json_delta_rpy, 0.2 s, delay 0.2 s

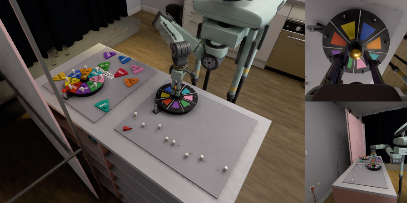R 512 -53 95, 0 0 -100, -98 -20 0, 43. Base. Camera 1235 345 855, -54 -43 -72, -61 79 -1

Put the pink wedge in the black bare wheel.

{"arm": {"position": {"x": -9.5, "y": -40.9, "z": 7.4}, "rotation": {"roll": 0.1, "pitch": 0.6, "yaw": -2.1}, "grip": 0.25}}
